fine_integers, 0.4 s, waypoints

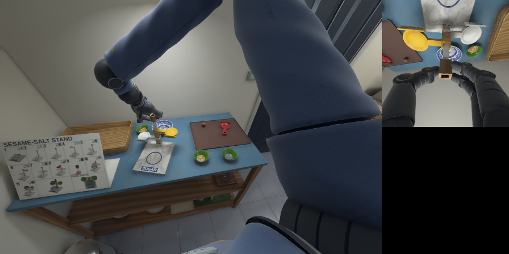R 779 -50 273, 50 -26 -83, 48 88 2, 22, tips 0 -23 175, 15 22 177, -15 22 177. Base. Head -22 40. Camera 136 -35 703, 71 -28 -64, -37 -93 0
77917,-5006,27290,6443,24717,-1747,2169,0,-2255,17512,1517,2150,17743,-1517,2177,17725,0,0,0,-3768,6955

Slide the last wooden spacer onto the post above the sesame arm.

77951,-5058,25106,6461,24633,-1636,711,0,202,16425,1517,145,17019,-1517,247,16995,0,-1,1,-3762,6956
